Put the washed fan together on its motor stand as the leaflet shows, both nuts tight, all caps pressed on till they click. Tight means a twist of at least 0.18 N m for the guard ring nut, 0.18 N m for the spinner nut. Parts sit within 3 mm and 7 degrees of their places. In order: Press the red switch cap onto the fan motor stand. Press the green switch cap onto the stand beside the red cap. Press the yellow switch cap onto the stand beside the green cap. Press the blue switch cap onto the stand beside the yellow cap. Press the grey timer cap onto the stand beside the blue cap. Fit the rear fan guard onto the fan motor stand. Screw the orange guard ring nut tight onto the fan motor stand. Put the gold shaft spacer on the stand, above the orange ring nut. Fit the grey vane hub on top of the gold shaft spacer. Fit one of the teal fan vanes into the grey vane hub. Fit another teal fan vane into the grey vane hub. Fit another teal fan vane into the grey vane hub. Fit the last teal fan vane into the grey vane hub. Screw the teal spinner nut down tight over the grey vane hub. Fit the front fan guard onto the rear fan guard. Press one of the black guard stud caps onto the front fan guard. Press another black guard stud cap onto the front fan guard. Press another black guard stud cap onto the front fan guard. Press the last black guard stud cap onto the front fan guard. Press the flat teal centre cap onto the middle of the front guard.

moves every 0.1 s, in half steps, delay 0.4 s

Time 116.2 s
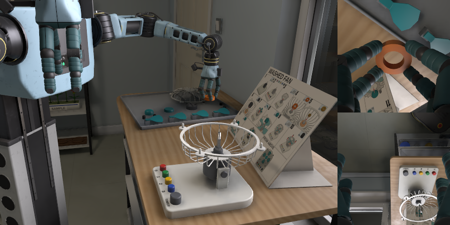C520 R456526371500600500474500597112t519434631i519566631m481566631r481434631e387490345 L543586546501600501556499583025t519521630i519479631m481479631r481520631e474517576

L483454325498488500500
L483458325498488500500
L481466323498488500500
L482472321498488502500
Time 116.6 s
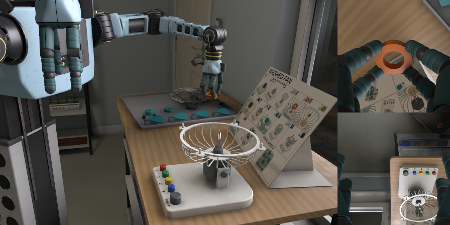C520 R456526371500600500474500597112t519434631i519566631m481566631r481434631e387490345 L541577521500600501551499586025t519521630i519479631m481479631r481520631e483514569

L482478321498488502500t499487496i501522491m501523490r501478491
L482482319498488502500i501522491m501523490r501478491e553480357
L482486319498488500500i501522491m501523490r501478491
L482488319498488500500i501522491m501523491r501478491
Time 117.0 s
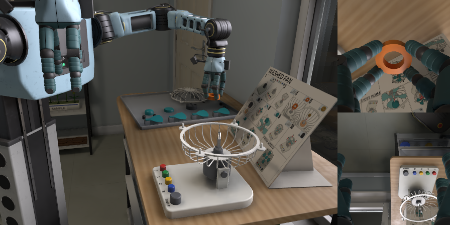C520 R456526371500600500474500597112t519434631i519566631m481566631r481434631e387491345 L539570495501600501545499589025t519521630i519479631m481479631r481520631e494508556

L482488319498488500500i501522491m501523491r501478491
L482490321496488500500i501522492m501523491r501478491
L481494331496488498500i501522492m501523491r501478491
L481498349496490498500i502522491m502523491r502478491
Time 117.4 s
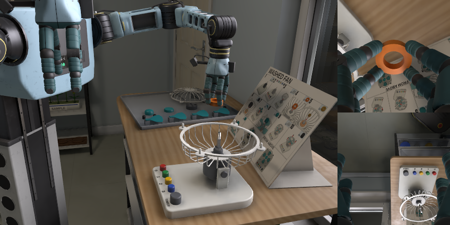C520 R456526371500600500474500597112t519434631i519566631m481566631r481434631e387491345 L537567468500600501539499592025t519521630i519479631m481479631r481520631e502505535

L485508386498492498500i502522491m502523491r502478491
L490516423i502522491m502523491r502478491
L494516457i502522491m502523491r502478491
Li502522491m502523491r502478491
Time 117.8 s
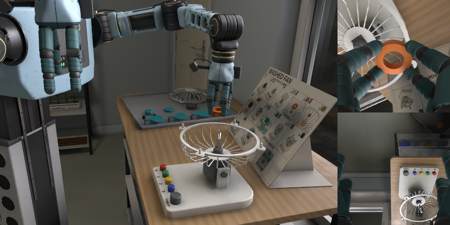C520 R456526371500600500474500597112t519434631i519566631m481566631r481434631e387491345 L535565441499600501533499594025t519521630i519479631m481479631r481520631e504505511

Li502522491m502523491r502478491
L498502500i502522491m502523491r502478491
L498500502498500500500i502522491m502523491r502478491
L498500502i502522491m502523491r502478491
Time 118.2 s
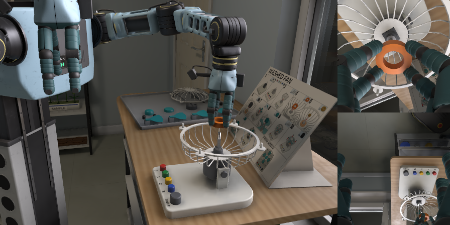C520 R456526371500600500474500597112t519434631i519566631m481566631r481434631e387490345 L533567426500600501530499595025t519521630i519479631m481479631r481520631e501508495

L498502502i502522491m502523491r502478491
L498508504i502522491m502523491r502478491
L497518506i502522491m502523491r502478491
L497528506i502522491m502523491r502478491
L497536506i502522491m502523491r502478491
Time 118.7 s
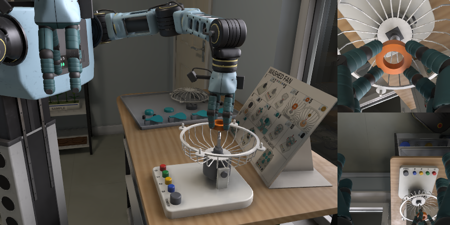C520 R456526371500600500474500597112t519434631i519566631m481566631r481434631e387491345 L533567425500600500530500595025t519521630i519479631m481479631r481520631e501508494

L498544504i502522491m502523491r502478491
L498550504i502522491m502523491r502478491
L498552504i502522491m502523491r502478491
L498546504i502522491m502523491r502478491
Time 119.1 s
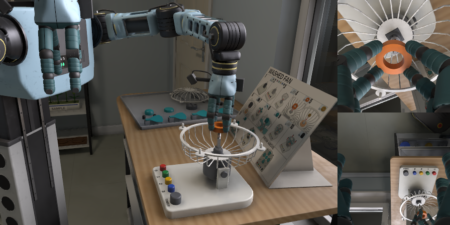C520 R456526371500600500474500597112t519434631i519566631m481566631r481434631e387491345 L533570425500600500530500595025t519521630i519479631m481479631r481520631e501509495

L498538504i502522491m502523491r502478491
L498528502i502522491m502523490r502478491
L498520502i502522491m502523490r502478491
L498516502i502522491m502523491r502478491
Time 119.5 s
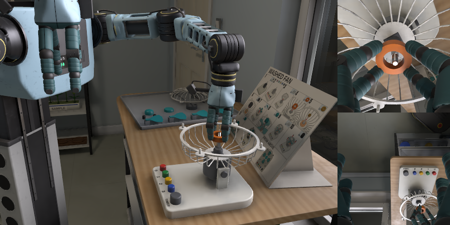C520 R456526371500600500474500597112t519434631i519566631m481566631r481434631e387491345 L533577425500600500530500595025t519521630i519479631m481479631r481520631e501512494

L498512504i502522491m502523491r502478491
L500510504i502522491m502523490r502478491
L500508504i502522491m502523490r502478491
L500508504i502522491m502523490r502478491
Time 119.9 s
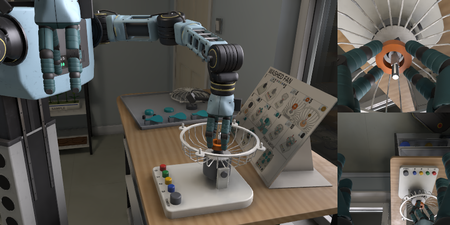C520 R456526371500600500474500597112t519434631i519566631m481566631r481434631e387491345 L533582425500600500530500595025t519521630i519479631m481479631r481520631e501515494

L498506502i502522491m502523490r502478490
Li502522491m502523490r502478490
Li502521491m502522490r502477490
Lt499487496i502521492m502522491r502477491
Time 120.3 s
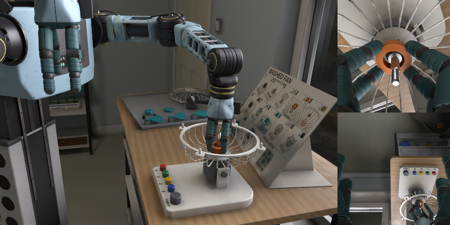C520 R456526371500600500474500597112t519434631i519566631m481566631r481434631e387491345 L533584425500600500530500595025t519521630i519479631m481479631r481521631e501516494

Li502521492m502522491r502477491
Li502521492m502522491r502477491
L496498502498508500500i502520492m502521491r502477491
L496500502498546500500t499488496i502519492m502521491r502478491
L496500502498590500500i502519493m502520492r502479492
L496500500500628500500t499488497i502518493m502520493r502479492
L496500500500646500500i502518493m502519493r502479492
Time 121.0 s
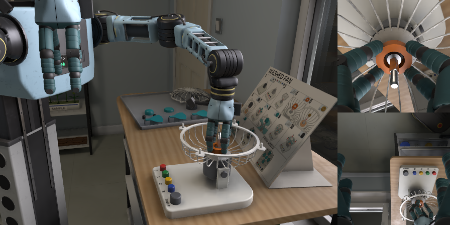C520 R456526371500600500474500597112t519434631i519566631m481566631r481434631e387491345 L533585425500600500530500595025t519521631i519480630m481479631r481521631e501516494

L496500500500654500500i502518493m502519493r502479492
L496500500500658500500i502518493m502519492r502480492
L496500500500658500500i502518493m502519492r502480492
L496500500500660500500i502518493m502519493r502480492
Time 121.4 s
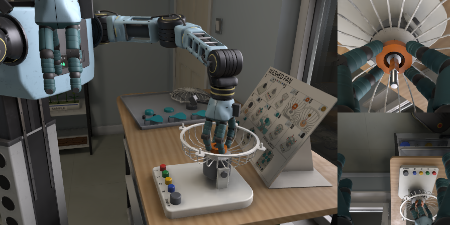C520 R456526371500600500474500597112t519434631i519566631m481566631r481434631e387491345 L533585425500600500560500580025t518521631i519480630m481479631r481521631e501517494

L496500500500660500500i502517493m502519493r502480492
L496500500500660500500t499488496i502517493m502518493r502480492
L496500500500658502500i502518493m502519493r502480492
L496500500500658502500i502518493m502519493r502480492
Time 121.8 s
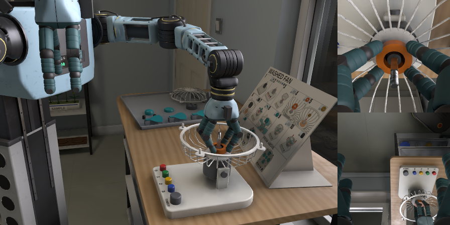C520 R456526371500600500474500597112t519434631i519566631m481566631r481434631e387491345 L533585426500600500599500513026t518522631i519480630m481479630r481521631e501518494

L494500499500658500500i502518493m502519493r502480493
L494500499498660500500i502518493m502519493r502481493
L494500499498660500500i502519493m502519493r502481493
L494500501500660500500i502519493m502519493r502481493
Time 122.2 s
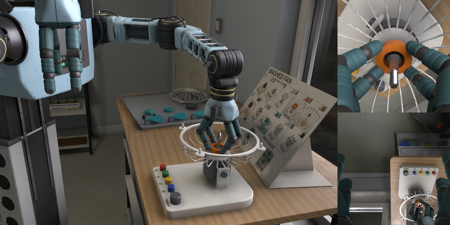C520 R456526371500600500474500597112t519434631i519566631m481566631r481434631e387491345 L534585426500600501577500436026t518521631i519479630m481479631r481521631e501519494

L494500501500658500500i502519493m502520493r502481493
L494500501500658500500i502519493m502520493r502481493
L494500501500658500500i502519493m502520493r502481493
L496500502500658500500t500489497i502519493m502520492r502481493
